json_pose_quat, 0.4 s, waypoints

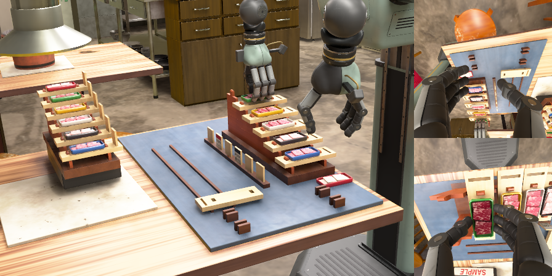R 361 -95 168, -3 -1 -100, 1 100 -1, 36, tips 0 -28 145, 23 26 146, 0 26 146, -23 25 147. L 453 386 233, -6 -25 -97, 97 -23 0, 52, tips 0 36 145, 23 -34 146, 0 -34 147, -23 -34 146. Base. Camera 1080 1266 616, -36 -87 -35, -92 40 -5
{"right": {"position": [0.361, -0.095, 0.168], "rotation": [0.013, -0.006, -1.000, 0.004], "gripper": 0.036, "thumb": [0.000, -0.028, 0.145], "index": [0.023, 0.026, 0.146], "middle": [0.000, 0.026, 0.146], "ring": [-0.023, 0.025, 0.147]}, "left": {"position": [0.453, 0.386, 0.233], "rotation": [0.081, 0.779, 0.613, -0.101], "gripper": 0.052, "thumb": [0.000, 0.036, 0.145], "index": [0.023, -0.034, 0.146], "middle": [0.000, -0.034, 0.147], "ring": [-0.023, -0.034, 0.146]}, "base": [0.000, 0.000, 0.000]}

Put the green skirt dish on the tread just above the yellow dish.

{"right": {"position": [0.361, -0.095, 0.162], "gripper": 0.022, "thumb": [0.000, -0.015, 0.141], "index": [0.023, 0.019, 0.145], "middle": [0.000, 0.019, 0.145], "ring": [-0.023, 0.019, 0.145]}, "left": {"rotation": [0.083, 0.780, 0.611, -0.100], "index": [0.023, -0.034, 0.147]}, "base": [-0.001, 0.000, 0.000]}
